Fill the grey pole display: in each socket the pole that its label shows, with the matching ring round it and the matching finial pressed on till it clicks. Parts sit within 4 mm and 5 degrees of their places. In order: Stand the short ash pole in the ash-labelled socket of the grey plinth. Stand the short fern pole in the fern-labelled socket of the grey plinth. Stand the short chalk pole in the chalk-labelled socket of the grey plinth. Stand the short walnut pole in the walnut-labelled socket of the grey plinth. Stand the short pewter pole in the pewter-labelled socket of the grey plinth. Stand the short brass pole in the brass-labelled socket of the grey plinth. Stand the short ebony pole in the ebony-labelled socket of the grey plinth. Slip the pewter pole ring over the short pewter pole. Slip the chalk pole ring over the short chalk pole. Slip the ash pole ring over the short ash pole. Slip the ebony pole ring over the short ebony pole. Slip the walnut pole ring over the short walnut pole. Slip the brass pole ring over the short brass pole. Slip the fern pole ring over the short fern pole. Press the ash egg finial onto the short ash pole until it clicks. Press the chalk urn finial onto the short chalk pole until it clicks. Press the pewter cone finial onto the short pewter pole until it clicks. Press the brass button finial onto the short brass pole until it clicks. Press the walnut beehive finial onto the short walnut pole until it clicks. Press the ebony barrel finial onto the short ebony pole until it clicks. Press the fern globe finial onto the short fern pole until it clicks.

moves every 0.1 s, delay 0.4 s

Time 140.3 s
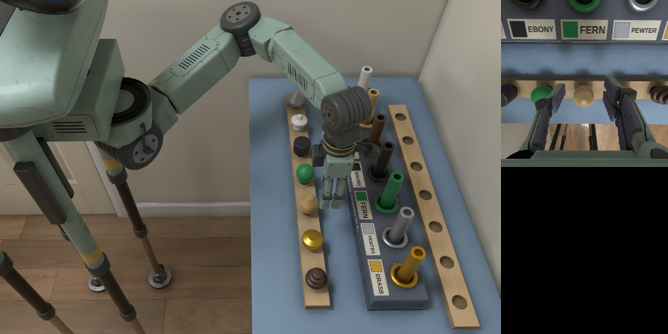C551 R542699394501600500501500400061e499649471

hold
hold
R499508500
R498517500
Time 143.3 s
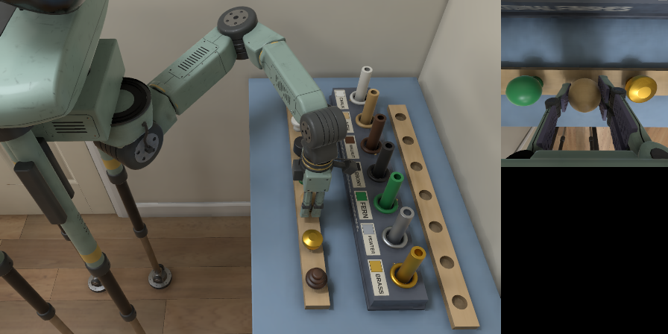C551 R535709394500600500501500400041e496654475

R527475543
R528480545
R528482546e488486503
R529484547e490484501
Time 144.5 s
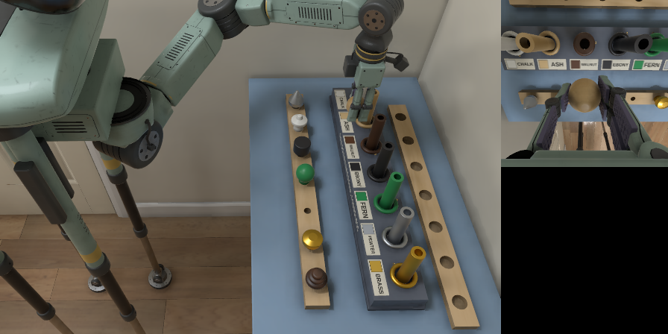C551 R565678441499600499501499400041e486642479

R511503517
R505503507
hold
hold
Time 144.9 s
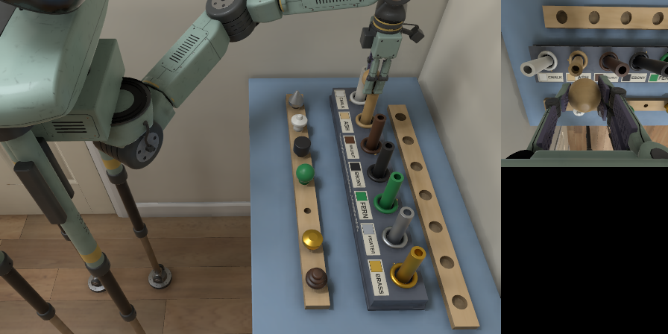C551 R576675459499600499501499400041e491641475

hold
R501501500
R502501500
R504502499
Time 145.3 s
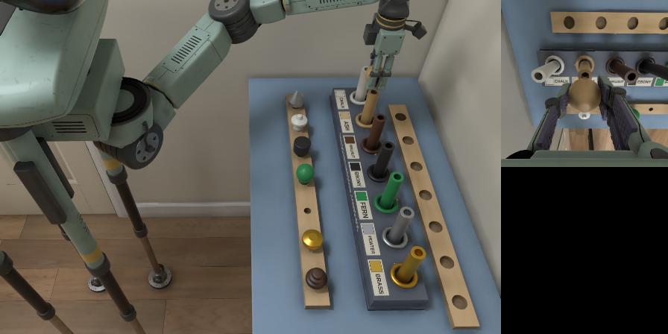C551 R578675462500600500501500400041e492642474

R505503499
R506503500
R504503500
R502505500
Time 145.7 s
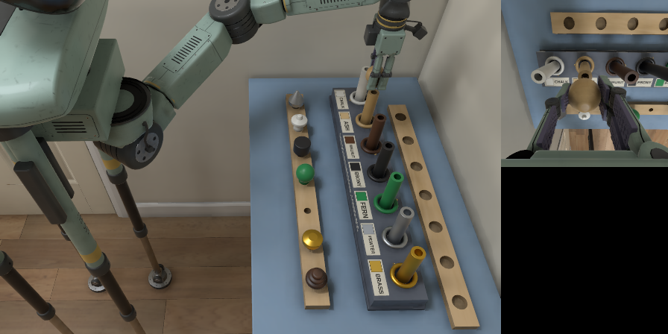C551 R578676462500600500501500400041e493642474

R500506500
R500506500
R500505500
R500506500
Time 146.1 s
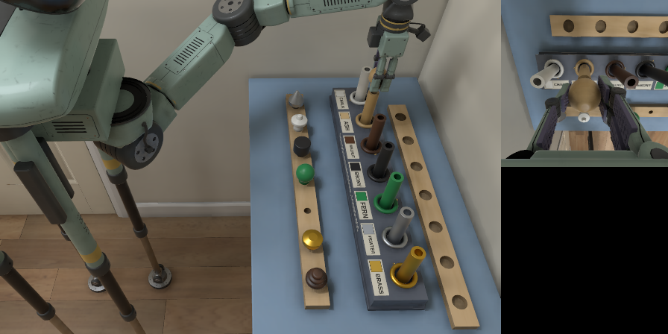C551 R580677461500600500501500400041e495643473

R500506500
R500506500
R500505500
R500506500
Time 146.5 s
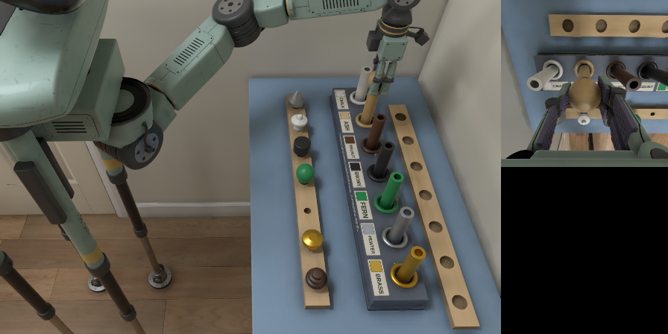C551 R580680461500600500501500400041e494644473

R500507500
R500510500
R500512501
R501513501
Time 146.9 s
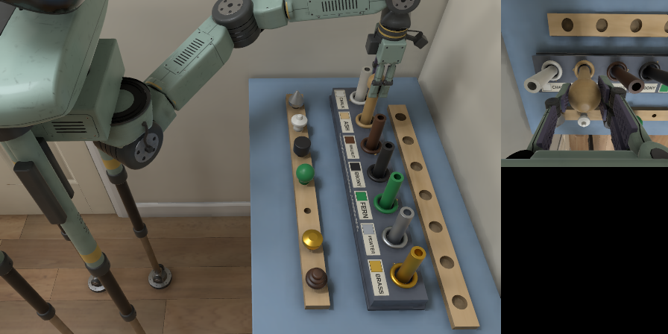C551 R580681461500600500501500400041e494645474

R501513500
hold
hold
hold
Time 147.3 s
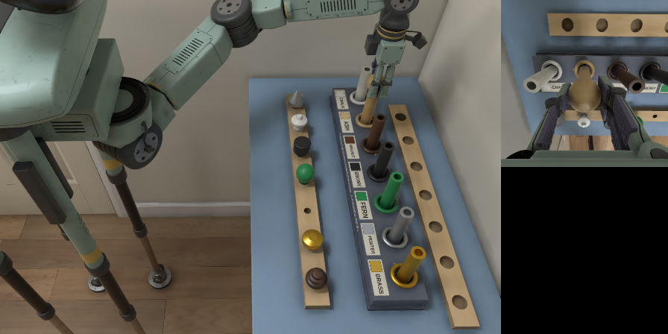C551 R580682461501600500501500400042e494645474

R501506501500500501519
R501500501
R501498500
hold
hold
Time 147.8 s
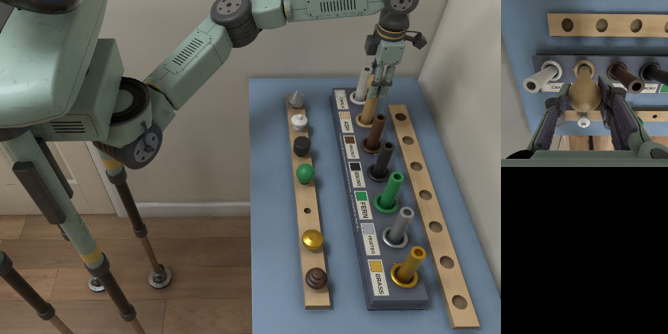C551 R580682461501600500501500400042e494645475

hold
R500492501
R499482500
R497467500
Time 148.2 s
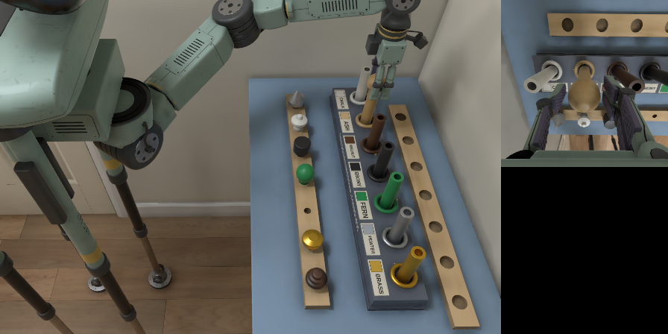C551 R580681461500600500501500400061e494645474

R494459500
R487461499
R480473499
R471491500
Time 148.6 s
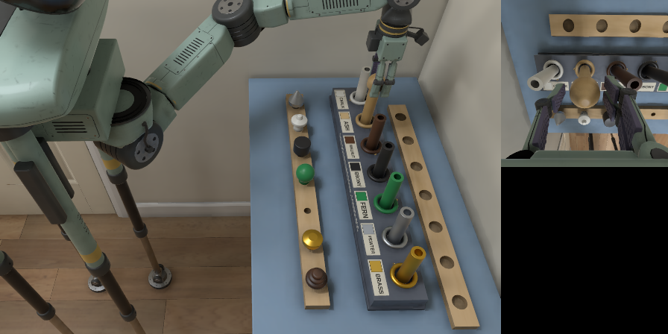C551 R580678461500600500501500400061e494643473

R465509500
R462525500
R460536500499500501500
R461540499
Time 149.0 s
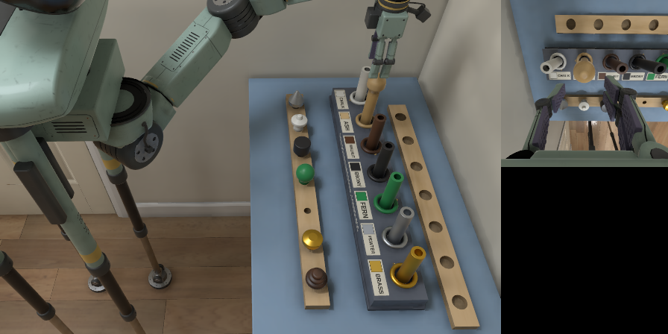C551 R575663461500600500501500400061e492636472

R461542499
R463542499e462512519
R463544500e462510516
R466542500e466513514
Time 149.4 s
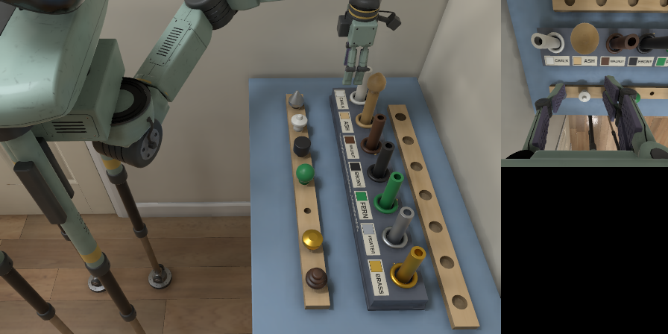C551 R560671461501600501501501400061e477639484

R472537499
R481528499
R489519500
R496509500
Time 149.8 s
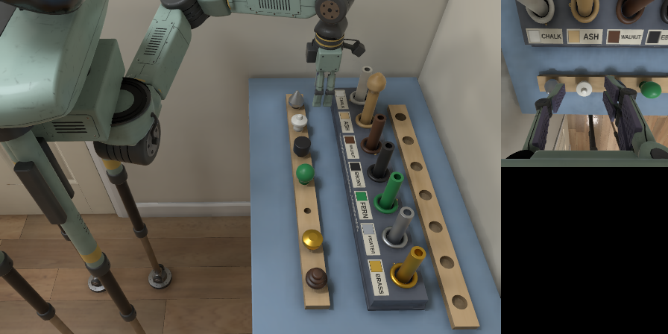C551 R544689461500600501501501400061e461645492

hold
hold
hold
R500507501
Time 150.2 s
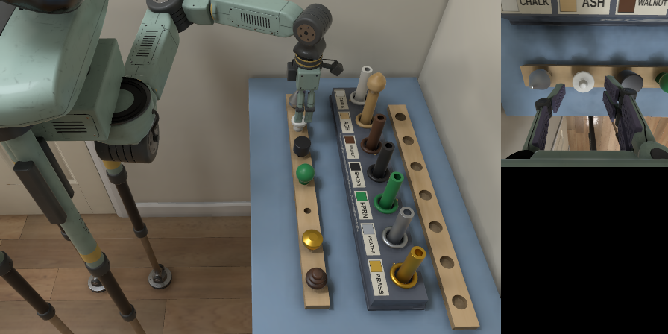C551 R535701461500600500501500400061e453650496

R500515502
R499524502
R500528501
R500523500
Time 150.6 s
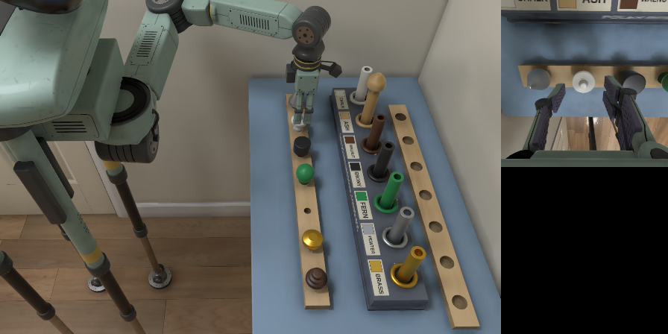C551 R535702461500600500501500400061e452651496

R500515500
hold
R500502500
hold
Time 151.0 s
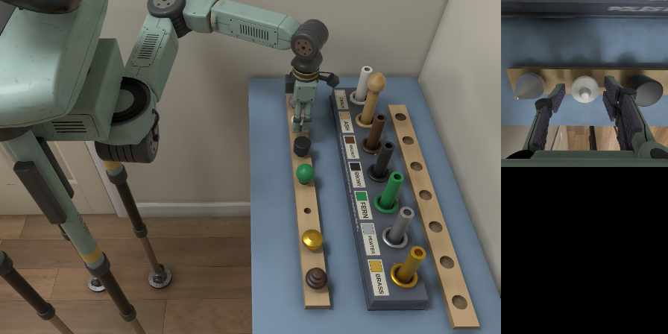C551 R535712462500600500501500400061e452655497

R500500500500500500470
hold
hold
hold
hold
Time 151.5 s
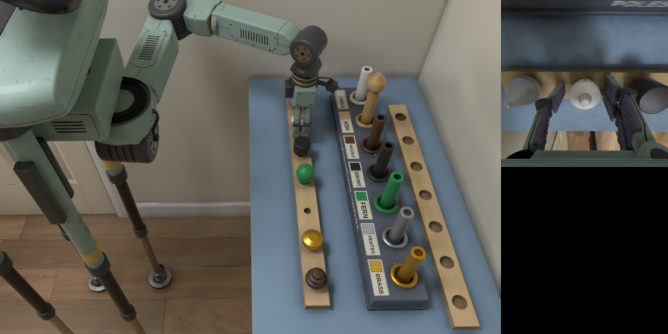C551 R535714461500600500501500400061e452657497

hold
hold
hold
hold
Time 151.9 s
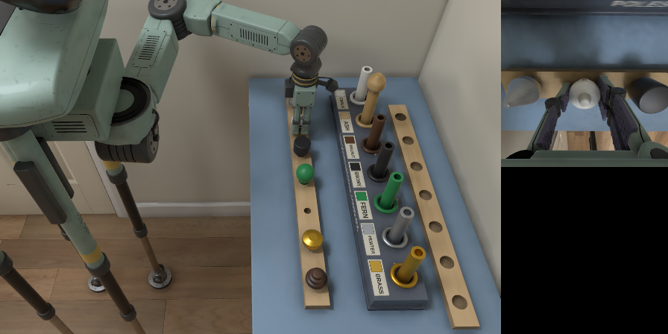C551 R535714461500600500501500400041e452657497

hold
hold
hold
R500493500
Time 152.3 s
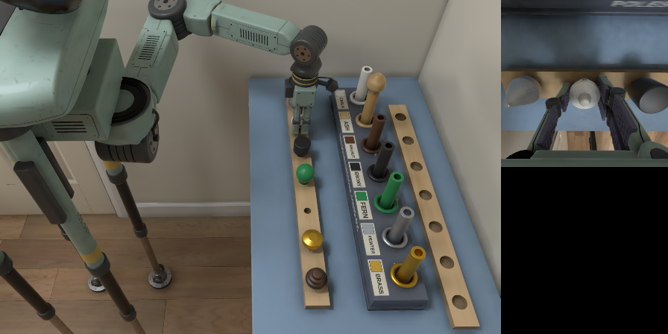C551 R535714461500600500501500400040e452657497

R500484500
R502471501
R506463503
R515459508
R525459513
